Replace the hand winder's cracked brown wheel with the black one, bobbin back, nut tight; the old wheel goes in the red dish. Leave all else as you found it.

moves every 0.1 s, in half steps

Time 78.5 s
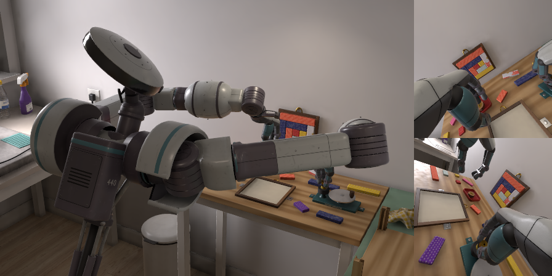C524 R617737676500600500481500598013t521541653i534572654m509577654e608640549 L566713708500600500448500414035t522469654i533414655m509414655e439666708

R500504500500546500500
R498504501500542500500
R498504501500540500500e478414538
R501502502500540500500
R503502500499536498500e465406560
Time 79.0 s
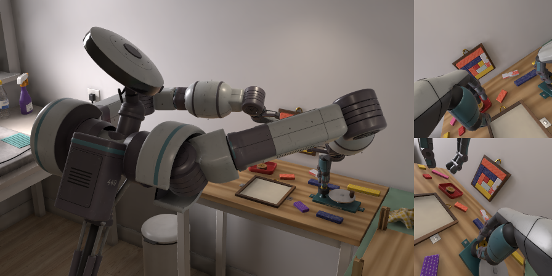C524 R617737676499600500518500598013t521541653i534572654m508577654e604621555 L567713708500600500448500414035t522469654i533414655m509414655e439666708

R500502500499534498500e473438545
R500502500499532498500e491480514
R500504500498534501500e507516490
R500504500498534501500e516538478
R500504500500542500500e521554475
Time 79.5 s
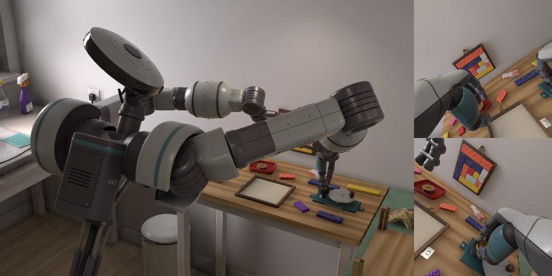C524 R617737676499600500547500588013t521542653i534572654m508577654e602617558 L567713708500600500448500414035t522469654i533414655m509414655e439666708

R500504500499564498500e521564485
R501504502499584498500e511548519
R501504502500594500500
R500504503500584500500
R498504501497552500500
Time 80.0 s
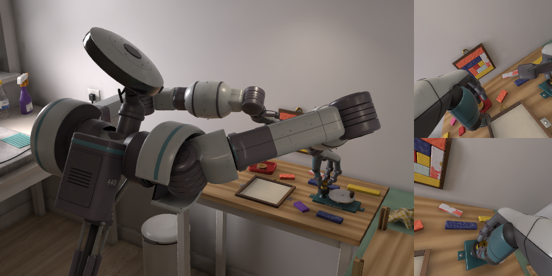C524 R617737677500600501593500538013t522542653i534573654m508577654e604626564 L566713708500600500448500414035t522469654i533414655m509414655e439666708

hold
hold
hold
R500500500500500500500
hold
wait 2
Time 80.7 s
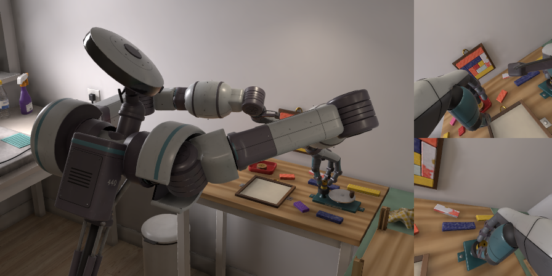C524 R617737677500600501594500534013t522541653i534573654m508577654e603625567 L567713708500600500448500414035t522469654i533414655m509414655e439666708

Rt500511497m500492497
Rt500504499i500499500m500497499
Rt500499500i500501500m500501500
hold
Rt500499500i500501500m500501500
Ri500501500
Rt500497500i500504500m500503500
Rt500493500i500510500m500507500
Rt500492500i500513500m501509500
Ri499508500m501505500
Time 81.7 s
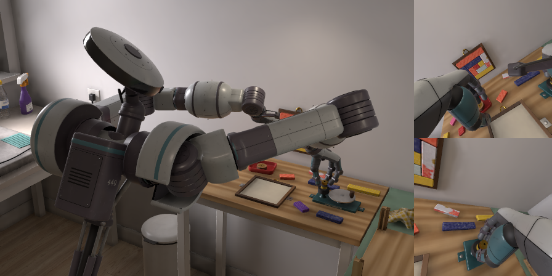C524 R617737677500600501594500534029t521534653i534582655m508585654e603625567 L567713708500600500448500414035t522469654i533414655m509414655e439666708

Ri499502500m501501500
Rm500497500
Ri500499500
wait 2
R509500508498496501500
R517500517498492501500
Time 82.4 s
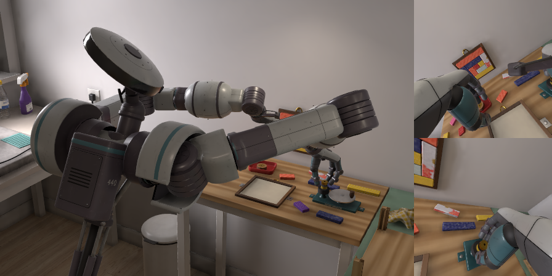C524 R618737678500600500594500535033t521531653i533585655m509585654e603625567 L567713708500600500448500414035t522469654i533414655m509414655e439666708

R521500525500492500500
R519500529502492499500
R525500527502490499500
R533500518500490500500t500505500
R537502500500492500500
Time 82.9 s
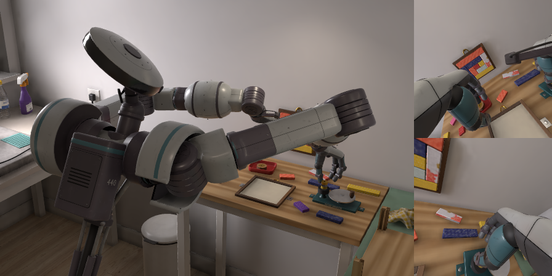C524 R623737684500600500590501543037t524527654i533585655m509585654e602626571 L566713708500600500448500414035t522469654i533414655m509414655e439666708

R534500482500492500500t497506499
R522502466502490499500t495505499
R506502458502490499500t492501499
R484504462500490500500t491496500
R469504475500490500500t493491501
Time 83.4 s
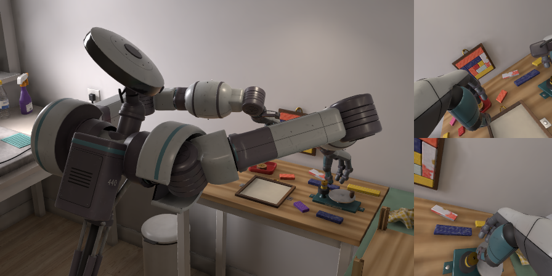C524 R627737678500600500587500549023t520541651i533585655m509585654e604627562 L567713707500600500448500415035t522469654i533414655m509414655e439666708

R464504494500490500500t497488502
R466504508500490500500t500489502
R471502521500490500500t503491502
R480500527500492500500t506495501
R491500532500492500500t507499501
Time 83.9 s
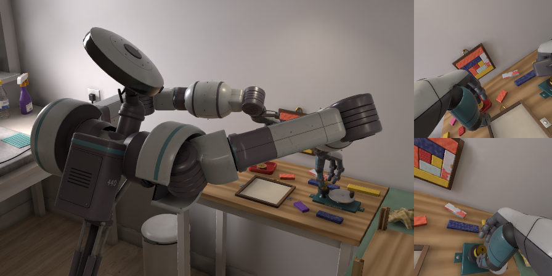C524 R620737679500600500583500556038t515526653i533585655m509585654e604626563 L567713708500600500448500414035t522469654i533414655m509414655e439666708

R505500534500492500500t507503500
R519498529500492500500t505506500
R529498519500490500500t503508499
R536500498500490500500t501509499
R534502482500492500500t498509499
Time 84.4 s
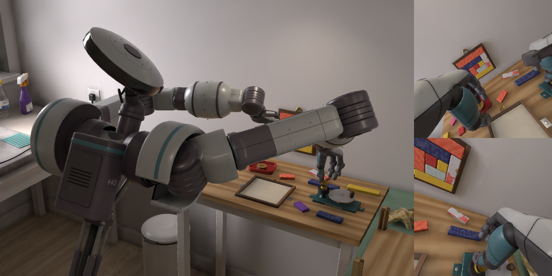C524 R623737686500600499578500563038t526527654i533585655m509585654e603626567 L566713708500600500448500414035t522470654i533414655m509414655e439666708

R522502466500492500500t494506499
R504504458500490500500t491501500
R484504462500490500500t490495500
R471506474500490500500t492490502
R463506490500490500500t496486503
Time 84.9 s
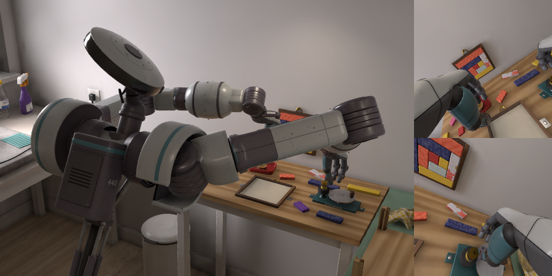C524 R625737678500600500573500569023t518542651i533585655m509585654e605627558 L567713707500600500448500415035t522470654i533414655m509414655e439666708

R464504504500490500500t500486503
R470502520500490500500t504489502
R479500528501490502500t507494501
R491500532501492502500t508499500
R504500532500492500500t507503500
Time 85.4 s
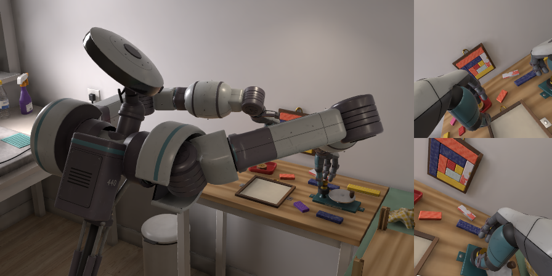C524 R619737682500600500566500575042t519522654i533585655m509585654e604626561 L566713708500600500448500414035t522469654i533414655m509414655e439666708

R517500527500492500500t505507499
R530500518500492500500t503509499
R536502498500492500500t500510499
R533502481500490500500t496509499
R522502466500490500500t492506499
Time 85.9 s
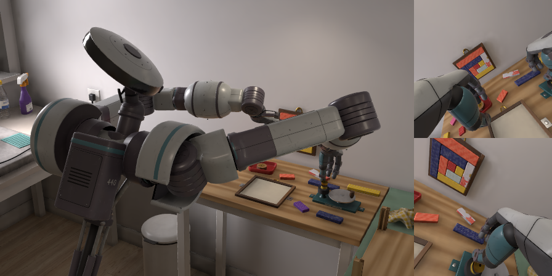C524 R624737686500600500560500580029t530535653i533585655m509585654e604626563 L566714708500600500448500414035t522469654i533414655m509414655e439666708

R505504456500490500500t490500500
R486506461500490500500t490494501
R471506474500490500500t493488502
R464506492500490500500t497485503
R464504504500490500500t502486503
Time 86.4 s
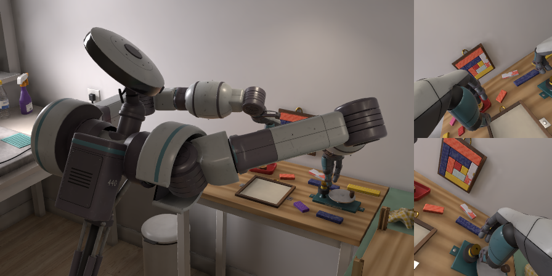C524 R622737678500600500554500584029t514535652i533585655m509585654e605626555 L567713707500600500448500415035t522469654i533414655m509414655e439666708

R467502516500490500500t506490502
R476500525500492500500t508495501e499502518
R489500533500492500500t508500500
R500502534501492502500t506505500
R505500524t503507500
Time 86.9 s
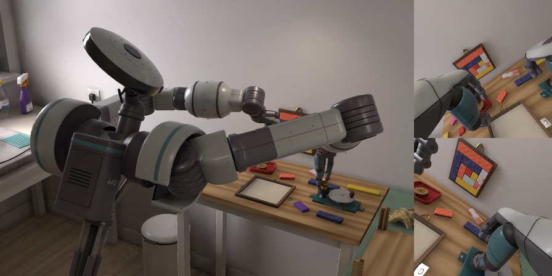C524 R617737685500600500547500588042t523522654i533585655m509585654e604626561 L566713708500600500448500414035t522469654i533414655m509414655e439666708

R503500508500498500500t501509499
R502500499t499508499
Rt498506499
Rt497504499
hold
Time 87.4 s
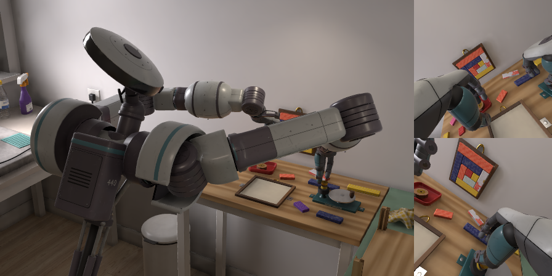C524 R618737686500600500546500589032t524532653i533585655m509585654e604626562 L567713708500600500448500414035t522469654i533414655m509414655e439666708

R510500503500498500500t496502500
R523500508500496500500t496501500
R534502502500494500500t495500500
R538502487500492500500
R526504471500492500500t494497500
